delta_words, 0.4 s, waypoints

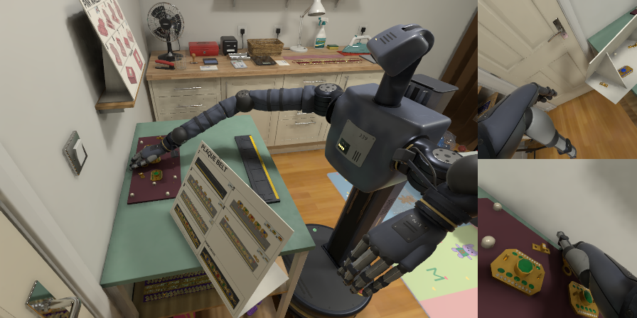R -383 727 825, -30 95 -6, -93 -30 -20, 0, tips 56 104 74, 22 114 121, 4 112 125, -13 113 120, -34 109 99. L 257 433 241, 0 100 0, 93 0 37, 96, tips 15 12 123, 21 -106 124, 4 -106 125, -13 -107 122, -28 -104 102. Base. Camera 718, 2 62 78, 100 -3 0

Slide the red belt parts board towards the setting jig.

R right 47 down 2 away 27 tipright 1i499489504m500501498r500493502l500500500 L away 1 tipaway 0
